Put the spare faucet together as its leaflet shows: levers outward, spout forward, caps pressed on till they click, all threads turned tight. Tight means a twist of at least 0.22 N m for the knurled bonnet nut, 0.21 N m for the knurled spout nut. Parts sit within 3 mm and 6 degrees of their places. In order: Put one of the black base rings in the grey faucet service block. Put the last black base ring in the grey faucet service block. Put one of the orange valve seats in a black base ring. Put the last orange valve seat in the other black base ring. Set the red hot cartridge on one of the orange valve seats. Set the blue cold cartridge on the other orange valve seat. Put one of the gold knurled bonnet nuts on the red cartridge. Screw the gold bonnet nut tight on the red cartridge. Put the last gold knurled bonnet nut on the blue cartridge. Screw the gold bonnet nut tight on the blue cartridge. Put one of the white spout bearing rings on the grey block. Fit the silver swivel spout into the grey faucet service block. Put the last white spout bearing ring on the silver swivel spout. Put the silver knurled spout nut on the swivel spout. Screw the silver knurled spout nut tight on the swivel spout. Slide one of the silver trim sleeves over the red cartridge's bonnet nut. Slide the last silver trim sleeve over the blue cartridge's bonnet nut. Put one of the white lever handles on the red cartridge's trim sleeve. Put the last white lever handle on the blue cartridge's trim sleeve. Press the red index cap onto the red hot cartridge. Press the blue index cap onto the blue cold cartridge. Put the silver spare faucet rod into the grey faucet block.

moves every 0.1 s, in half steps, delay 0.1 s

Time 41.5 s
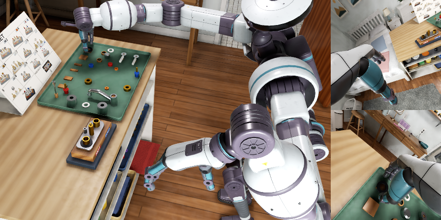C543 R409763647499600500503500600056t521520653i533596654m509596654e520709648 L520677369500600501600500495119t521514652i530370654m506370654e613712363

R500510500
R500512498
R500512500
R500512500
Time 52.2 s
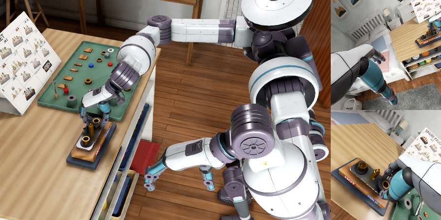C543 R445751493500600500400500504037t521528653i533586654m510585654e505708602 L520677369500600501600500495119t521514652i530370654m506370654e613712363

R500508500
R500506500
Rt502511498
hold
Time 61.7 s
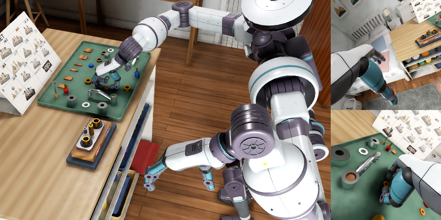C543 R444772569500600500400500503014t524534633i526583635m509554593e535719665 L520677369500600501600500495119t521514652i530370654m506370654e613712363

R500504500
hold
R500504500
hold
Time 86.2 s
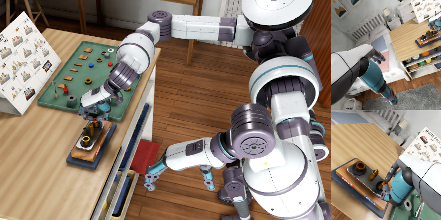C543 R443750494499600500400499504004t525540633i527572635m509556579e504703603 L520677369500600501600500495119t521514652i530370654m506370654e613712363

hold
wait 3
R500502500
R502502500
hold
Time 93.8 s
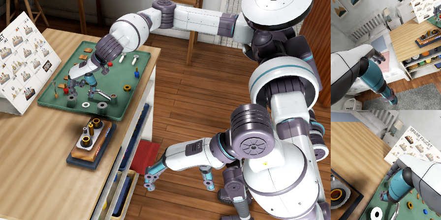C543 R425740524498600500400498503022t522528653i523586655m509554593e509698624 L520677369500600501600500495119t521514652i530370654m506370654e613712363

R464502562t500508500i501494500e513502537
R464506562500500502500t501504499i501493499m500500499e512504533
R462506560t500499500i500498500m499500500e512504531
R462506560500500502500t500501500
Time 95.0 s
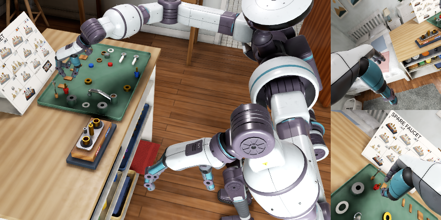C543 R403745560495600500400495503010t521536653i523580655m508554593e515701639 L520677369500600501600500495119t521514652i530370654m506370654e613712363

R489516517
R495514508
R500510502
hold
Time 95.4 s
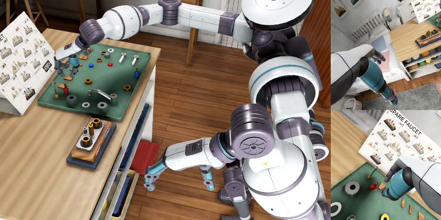C543 R401748562494600500400494503010t521536653i523580655m508554593e516703640 L520677369500600501600500495119t521514652i530370654m506370654e613712363

hold
hold
R495508492
R489516481
R488524475
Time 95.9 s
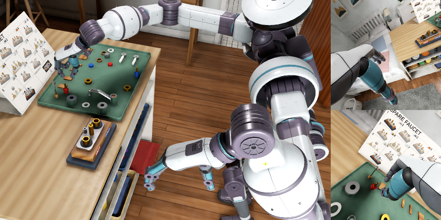C543 R401749561494600500400494503010t521536653i523580655m508554593e515704638 L520677370500600501600500495119t521514652i530370654m506370654e613712363

R488526477
R493528485
R496526494e500508496
R500524500e502504502
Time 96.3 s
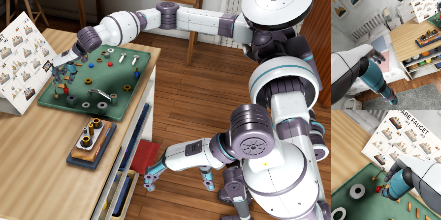C543 R399755557495600500400495503010t521536653i523580655m508554593e514707635 L520677369500600501600500495119t521514652i530370654m506370654e613712363

R500520500
R500516502
R500510500
hold
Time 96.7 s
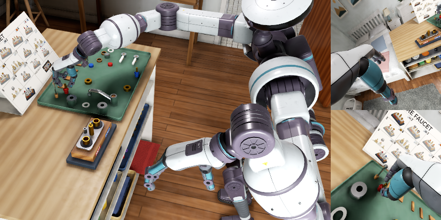C543 R399759557494600500400494503010t521536653i523580655m508554593e514708635 L520677369500600501600500495119t521514652i530370654m506370654e613712363

hold
hold
Rt500502500i500497500
Rt500504500i500496500
Ri500496500
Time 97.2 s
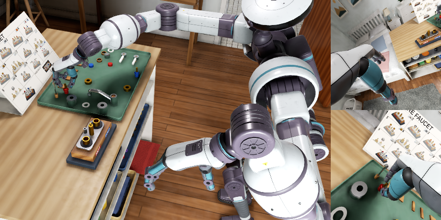C543 R399759557494600500400494503008t521538653i523578655m508554593e514708635 L520677369500600501600500495119t521514652i530370654m506370654e613712363

Rt500503500i501496500
Rt500503500i501496500
Rt500503500i501496500
Rt500503500i500496500
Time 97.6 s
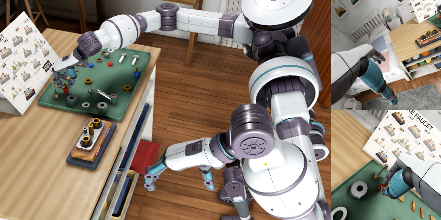C543 R399759557494600500400494503001t522542653i524573655m508554593e514708635 L520677369500600501600500495119t521514652i530370654m506370654e613712363

Rt500503500i500496500
Rt500503500i500496500
Rt499504500
Rt500501499i500498499m500500499
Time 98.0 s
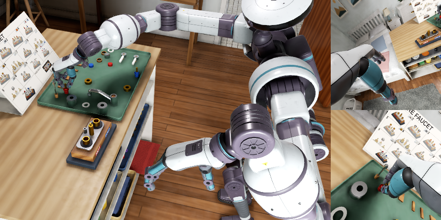C543 R399759557494600500400494503000t521544653i524570655m508554593e514708635 L520677369500600501600500495119t521514652i530370654m506370654e613712363

Rt500505499i501494498m500500497
Rt501508497i501491496m500499496
Ri501492497m500500496
Rt502509497i502491497m501500496
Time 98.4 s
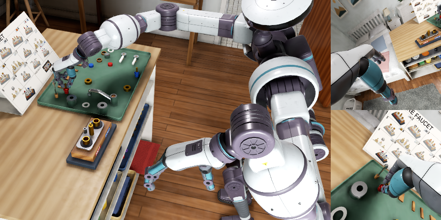C543 R399759557494600500400494503000t521545653i525569654m508554589e514708635 L520677369500600501600500495119t521514652i530370654m506370654e613712363

Ri501492498m501500496
Rt502508498m500500496
Rm500500496
hold
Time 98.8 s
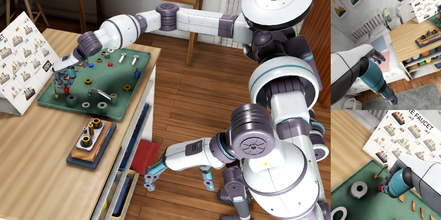C543 R399759557494600500400494503000t521545653i525569655m509554585e514708635 L520677369500600501600500495119t521514652i530370654m506370654e613712363

Rm500500496
hold
hold
R500488500m500501498
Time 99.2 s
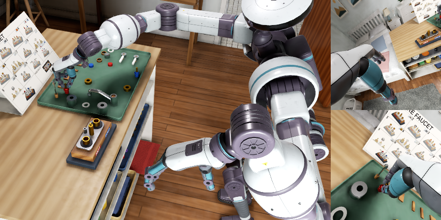C543 R399759557494600500400494503000t521545653i525569655m509554581e514708635 L520677369500600501600500495119t521514652i530370654m506370654e613712363

R500476500
R502456494
R509444483
R517434459e491464485
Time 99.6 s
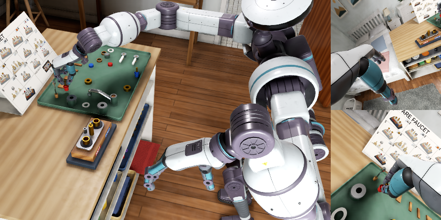C543 R400751556494600500400494503000t521545653i525569655m509555579e513705634 L520677370500600501600500495119t521514652i530370654m506370654e613712363

R526436438e488462475
R536442420e484468465
R538450412e483474457
R540460409e483478453
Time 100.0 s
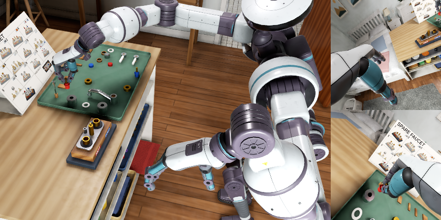C543 R406738540494600500400494503000t521545653i525569655m509555579e510698628 L520677369500600501600500495119t521514652i530370654m506370654e613712363

R543466405e483478449
R543474403e482482441
R543476403t503509498m500501499e484484439
R543482403e484486435
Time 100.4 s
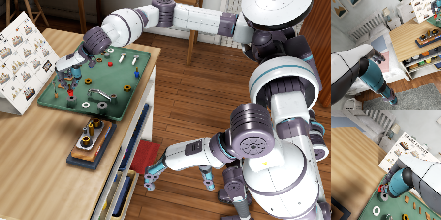C543 R416732519494600500400494503000t521545653i525569655m509555579e507694616 L520677369500600501600500495119t521514652i530370654m506370654e613711363

R545486403e485488431
R545490401e489490433
R543490401e491490429
R543494401e491492421
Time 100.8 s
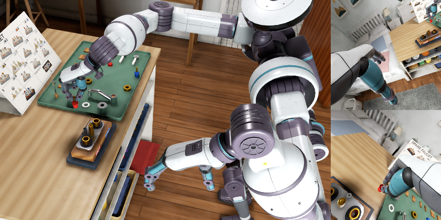C543 R425730498494600500400494503000t521545653i524569655m509556579e504691601 L520677369500600501600500495119t521514652i530370654m506370654e613712363

R545498401e495494423
R545506403e497498424
R543508407e499496422
R536516420e502480436
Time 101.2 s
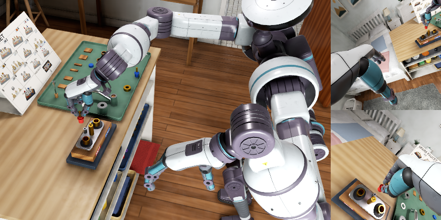C543 R434730477495600500400495503000t521545653i524569655m509556579e503691584 L520677369500600501600500495119t521514652i530370654m506370654e613712363

R528524438e503476450
R517528463e502494470
R507528484
R500520498
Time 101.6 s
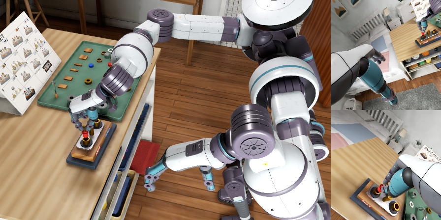C543 R438736468494600501400494503000t521545653i524569655m509556579e504689577 L520677369500600501600500495119t521514652i530370654m506370654e613712363

hold
hold
hold
hold
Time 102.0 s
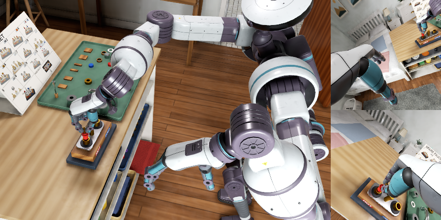C543 R438737468494600500400494503000t521545653i524569655m509556579e504689577 L520677369500600501600500495119t521514652i530370654m506370654e613712363

hold
hold
R498502504
R498504504
R498504502
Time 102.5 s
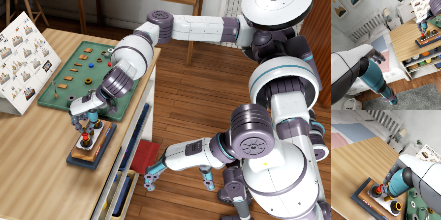C543 R438737468494600500400494503000t521545653i524569655m509556579e504690578 L520677369500600501600500495119t521514652i530370654m506370654e613712363

hold
R500502500
R500504500
R500504500
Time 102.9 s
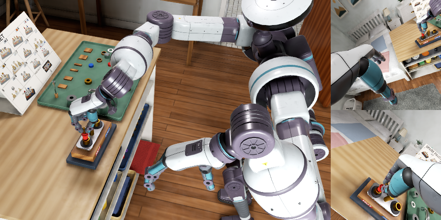C543 R438738468494600500400494503000t521545653i524569655m509556579e504690578 L520677369500600501600500495119t521514652i530370654m506370654e613712363

R500504500
R500506500
R500500500
hold
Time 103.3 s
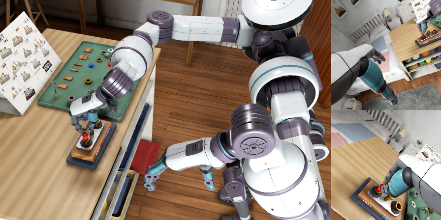C543 R438738468494600500400494503000t521545653i524569655m509556579e504690578 L520677369500600501600500495119t521514652i530370654m506370654e613712363

hold
Rt504509497
hold
hold
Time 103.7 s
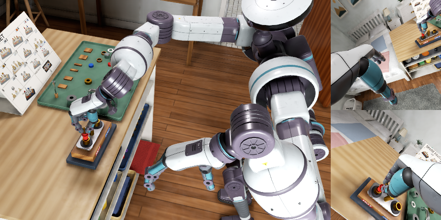C543 R438738468494600500400494503000t522545653i524569655m509556579e504690578 L520677369500600501600500495119t521514652i530370654m506370654e613712363

hold
R498502500
hold
R498502500
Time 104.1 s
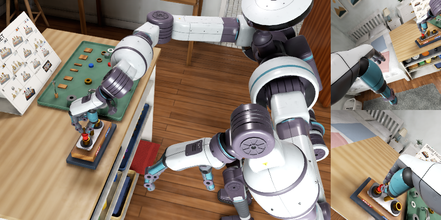C543 R438738468494600500400494503000t523545653i524569655m509556579e504690578 L520677369500600501600500495119t521514652i530370654m506370654e613712363

R498502498
R500502498
R502502498
hold
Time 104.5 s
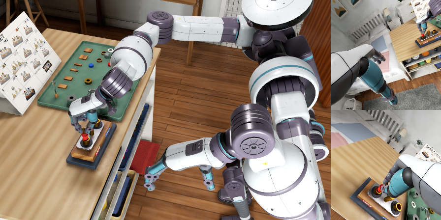C543 R438738468494600500400494503000t523545653i524569655m509556579e504690577 L520677369500600501600500495119t521514652i530370654m506370654e613712363

R502502500
R502502502
R500500502500502500500
R500502502t501508497
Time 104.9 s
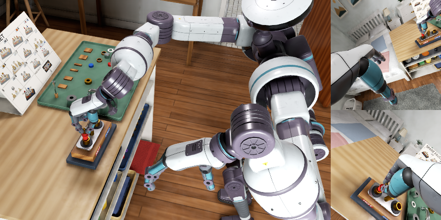C543 R438738468494600500400494503000t523545653i524569655m509556579e504690577 L520677369500600501600500495119t521514652i530370654m506370654e613712363

R498502502
hold
R496502500
R498502498
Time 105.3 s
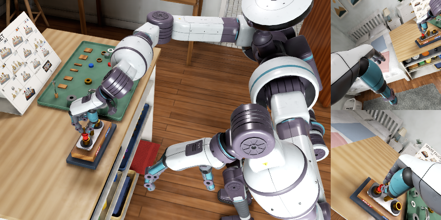C543 R438738468494600500400494504000t522545652i525569655m509556579e504690577 L520677369500600501600500495119t521514652i530370654m506370654e613712363

hold
R502502498
hold
hold
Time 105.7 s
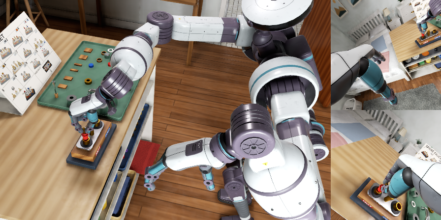C543 R438738468494600500400494504000t522545652i525569655m509556579e504690577 L520677369500600501600500495119t521514652i530370654m506370654e613712363

hold
R500502502
R500502502500498500500
R500504502
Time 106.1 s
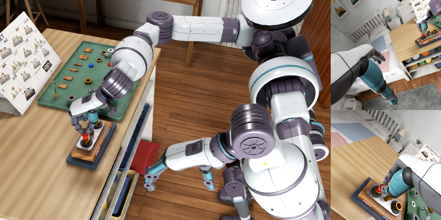C543 R438738468494600500400494503000t522545652i525569655m509556579e504691578 L520677369500600501600500495119t521514652i530370654m506370654e613712363

R500506502
hold
R500500500
hold
hold
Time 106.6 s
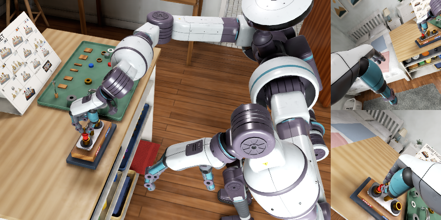C543 R438738468494600500400494503000t522545652i525569655m509556579e504691578 L520677369500600501600500495119t521514652i530370654m506370654e613712363

hold
hold
hold
R498498500
